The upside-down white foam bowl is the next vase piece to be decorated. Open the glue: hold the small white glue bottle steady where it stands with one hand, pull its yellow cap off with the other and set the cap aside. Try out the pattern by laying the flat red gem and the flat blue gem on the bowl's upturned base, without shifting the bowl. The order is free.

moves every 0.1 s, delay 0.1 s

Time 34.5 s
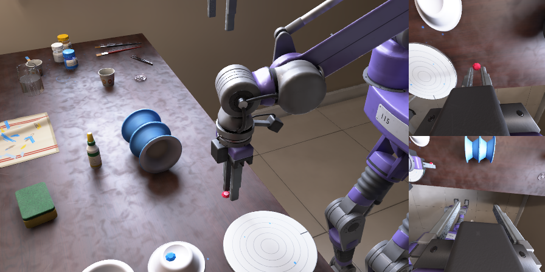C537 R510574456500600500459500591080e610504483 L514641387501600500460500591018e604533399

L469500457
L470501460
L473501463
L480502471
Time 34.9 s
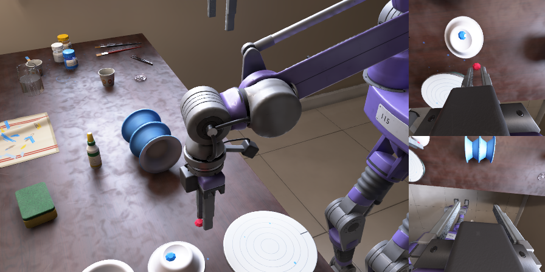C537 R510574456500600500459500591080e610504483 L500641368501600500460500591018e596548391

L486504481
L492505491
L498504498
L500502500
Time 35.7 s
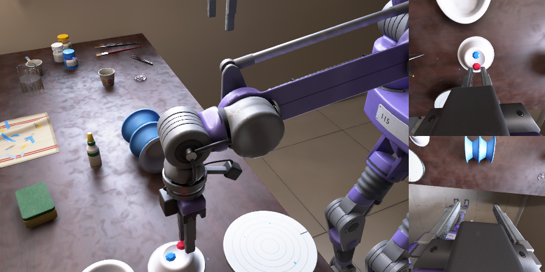C537 R510574456500600500459500591080e610504483 L494644359500600500460500591018e592561387

L500511500
L500506500500500500507
hold
hold
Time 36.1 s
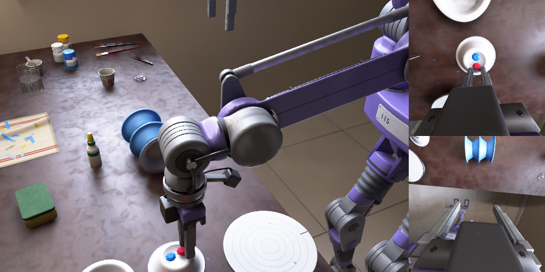C537 R510574456500600500459500591080e610504483 L494648359500600500460500591018e591563387

hold
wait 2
R492506498499498501470 L500497500
R482514496497495503500 L500492500
R472522494494493506500 L500488500
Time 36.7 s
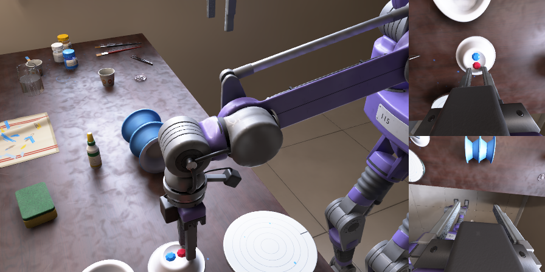C537 R507576456499600499457501590072e608504482 L494647359500600500460500591025e591562387

R465527493492491508500 L499485502500500501505
R461530492492490509500 L492483510500503505500
R459532491492489509500 L485482518500506510500
R458533491492489509500 L480481524500508513500
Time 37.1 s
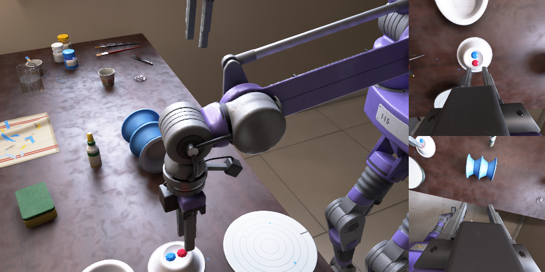C537 R494587452490599488446504584050e601507482 L492641361497600500461499592029e593558388

R458533491491489510500 L478480526500509514500
R458532490491489510500 L478482527500509515500
R458532490491489510500 L478484528500509516500
R458532490491489509500 L479486527500509515500
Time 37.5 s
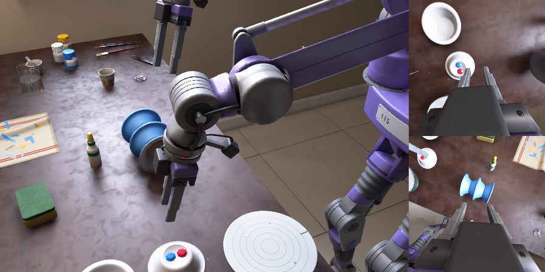C537 R475602448479594473432506573050e587515481 L483632372476597501475492596030e596546393

R459532491491489509500 L479488527500509515500
R459532491491489510500 L478491526499509515500
R459532490492489510500 L479492527500509515500
R460532490492489509500 L479492527500509515500
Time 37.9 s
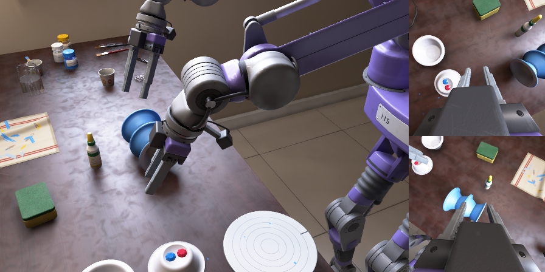C537 R457616444473586456419505559050e571529481 L473627384455589505490489599030e599540397

R464533489492490509500 L479492527500509515500
R472533487494493507500 L479493528500509515500
R480531487497496503500 L480492528500509516500
R487526487 L480491527500509516500
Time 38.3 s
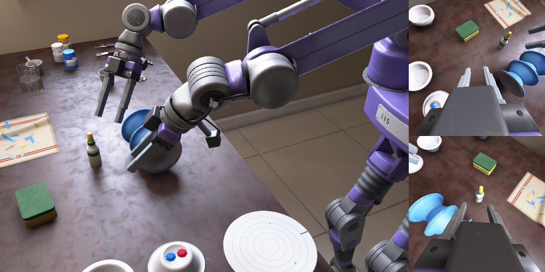C537 R441631438471577443411501546050e557549482 L464624396437577512507489599030e599540399

R493521489499500501500 L480492528500510515500
R497513493 L480492528500510515500
R498506497 L480492527500509515500
L481494526500509515500
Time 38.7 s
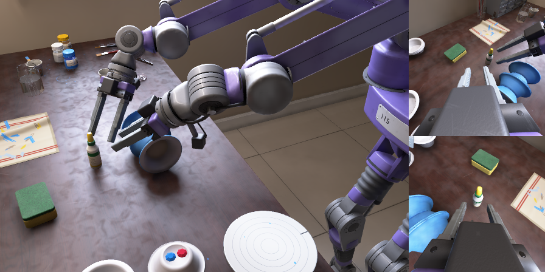C537 R437640434470575441411500545050e553560481 L455620408424560522523493597030e597542402

L482499526500508514500
L482507524500505509500
L482514521500503505500
L484517517
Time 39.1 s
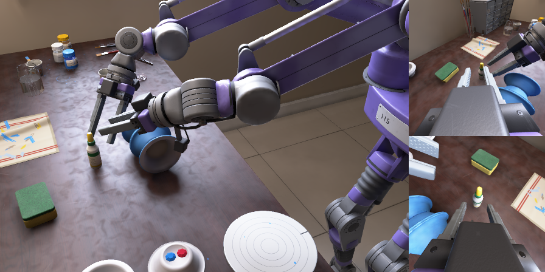C537 R437640434470575441411500545050e553561480 L445621421416545531535500594030e591554405

L489516512
L494510506
L497505502
hold
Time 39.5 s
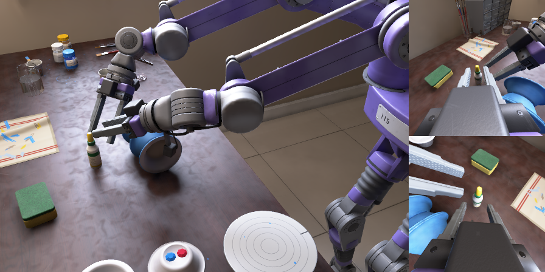C537 R437640434470575441411500545050e553561480 L441626425416544532536500593030e589560406

hold
hold
R497507494500500500496 L495505502
R495515489500500500490 L490509504500500500494
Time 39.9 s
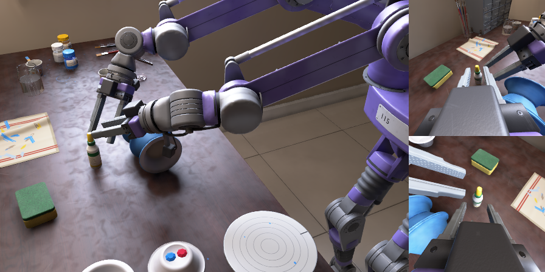C537 R437641433470575441411500545050e553561480 L440627425416544532536500593030e589561407

R493518487 L488511505
R493516488 L489509505
R495514489 L490507505
R496511491 L491506504
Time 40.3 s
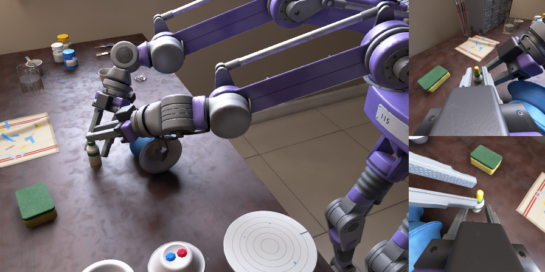C537 R434648428471575441411500545040e551570478 L435631427416544532536500593024e586570408

R498506495 L493505503
L495503502
L497501501
hold
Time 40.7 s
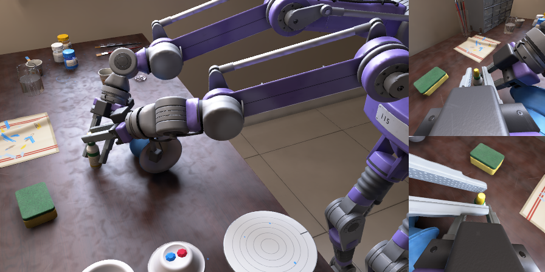C537 R434650426470575441411500545040e551574477 L433633429416544532536500593024e585578409

hold
R500500500500500500482
hold
hold
hold
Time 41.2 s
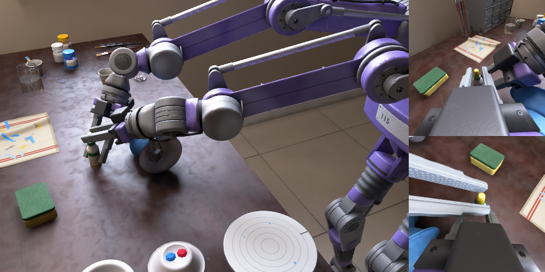C537 R434650426470575441411500545029e551574477 L432633429416544532536500593024e585579409

hold
hold
R500500500500500500493
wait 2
R500500500500500500504 L500500499500500500495
L499500499500500500484
L499500499
hold
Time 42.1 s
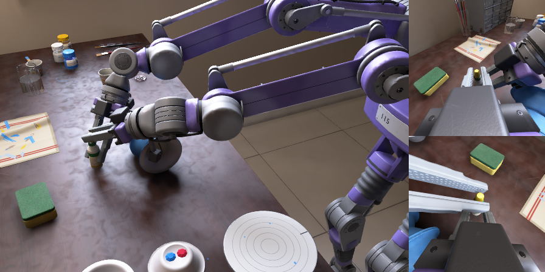C537 R434650426470575441411500545027e551574477 L432633428416544532536500593013e585579409

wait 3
L500497500
L500493500
L500489500
L500488500
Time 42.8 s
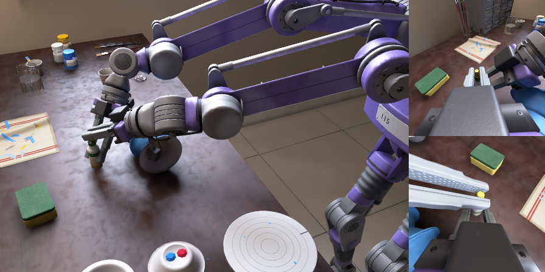C537 R434650426470575441411500545027e551574477 L432631428416544532536500593012e585578408

L500486500
L500487500
L500492500
hold
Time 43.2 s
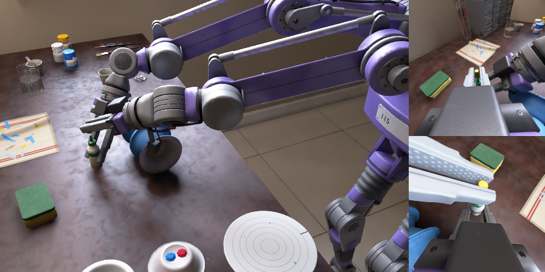C537 R434650426470575441411500545027e551574477 L432625428416544532536500593012e586574408

hold
hold
L505501491500500499500
L511502480499499497500
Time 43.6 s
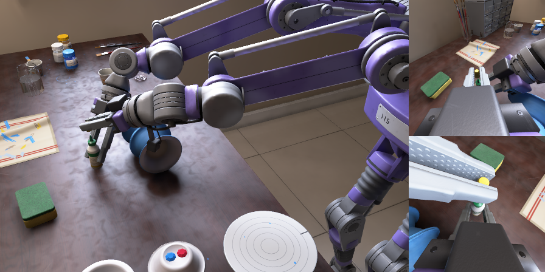C537 R434650426470575441411500545027e551574477 L433625428416544532536500593012e586574408

L518502468498499495500
L522505460498499494500
L523513457498498494500
L521523462498498494500
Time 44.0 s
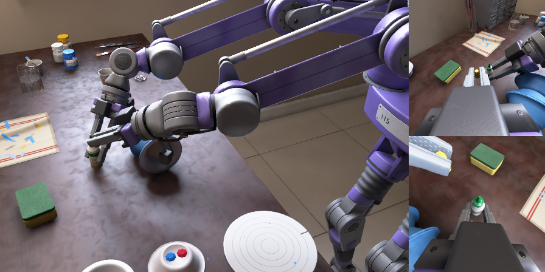C537 R434650426470575441411500545027e551574477 L441627413419550529534500594012e588563403

L514535475
L507544488499500498500
L502542496
L500534499
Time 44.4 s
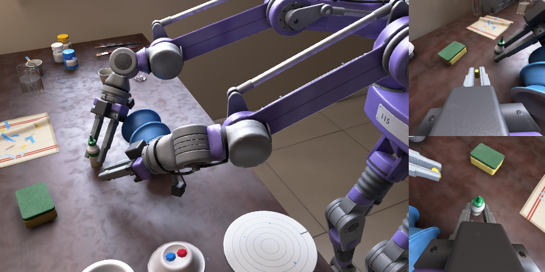C537 R434650426470575441411500545027e551574477 L446643403421554527533500595012e588565398

L500523500
L500513500
L500508500
L500505500500500500516
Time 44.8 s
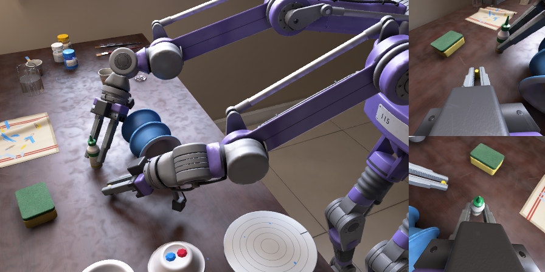C537 R434650426470575441411500545027e551574477 L446652403421555527533500595012e587573398

hold
L500501500
hold
hold
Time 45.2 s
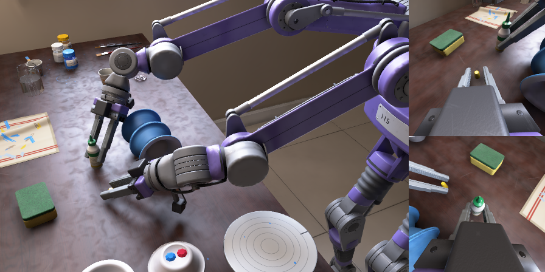C537 R434650426470575441411500545027e551574477 L446653403421555527533500595028e587574398

hold
R500500500500500500517
hold
hold
hold
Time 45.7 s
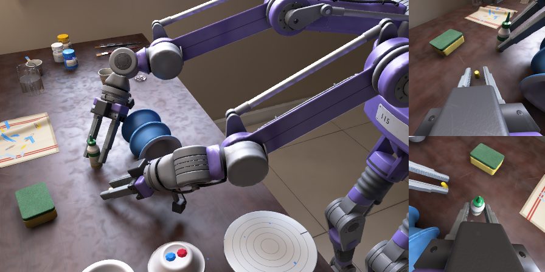C537 R434650426470575441411500545042e551574477 L446653403421555527533500595028e587574398

hold
hold
L502495500
L506487498
R501496503 L510480497
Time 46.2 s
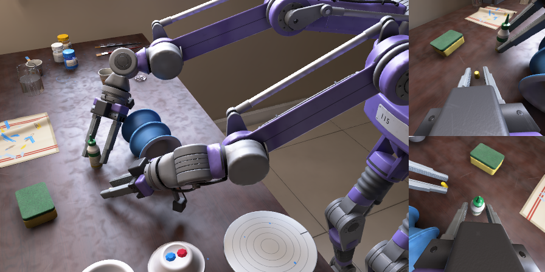C537 R434650426470575441411500545044e551574477 L447652403421555527533500595028e587573398

R504490508 L511475496
R506483513 L512469496500500500516
R508479516 L514464495
R509475516 L515459495
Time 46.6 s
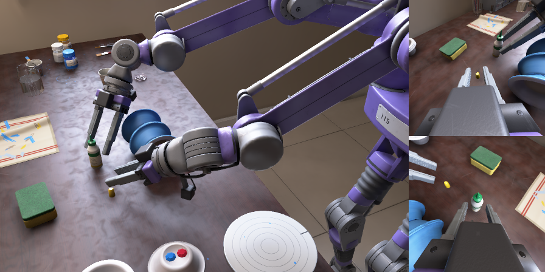C537 R435645430470575441411500545044e552568479 L452639401421555527532500595035e590560397

R508470515 L516455495
R507464514 L516455494
R507458514 L514459494
R507456513 L511467496
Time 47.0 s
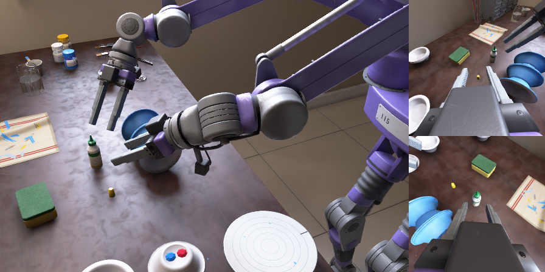C537 R439630437470575441411500545044e555554482 L459620399421555527532500595044e598542397

R506459511 L508476498
R504468509 L504486499
R502478506 L501495499
R501487503
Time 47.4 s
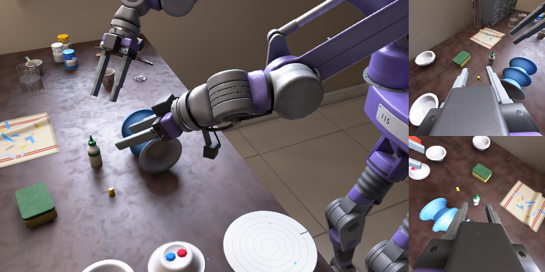C537 R441614442470575441411500545044e560543484 L462611398421555527532500595044e603534397

R501495501
hold
hold
hold
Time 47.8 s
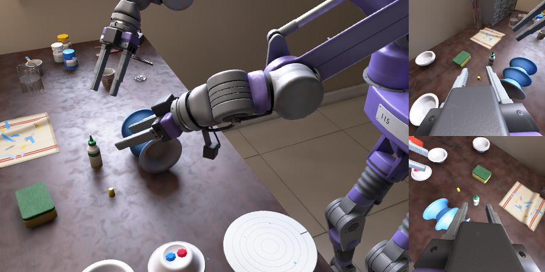C537 R442612442470575441411500545044e561542484 L462611398421555527532500595044e603534397

hold
hold
hold
hold
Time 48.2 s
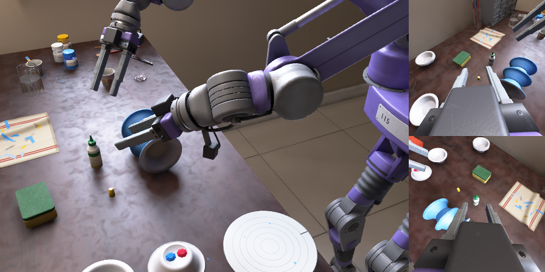C537 R442612442470575441411500545044e561542484 L462611398421555527532500595044e603534397

hold
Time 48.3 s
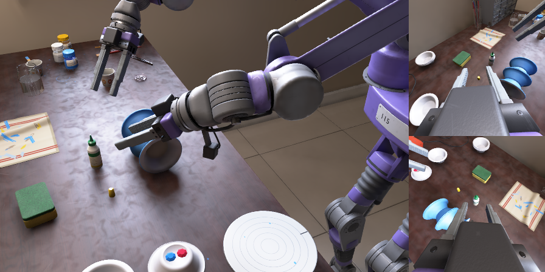C537 R442612442470575441411500545044e561542484 L462611398421555527532500595044e603534397

hold
hold
hold
hold
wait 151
done
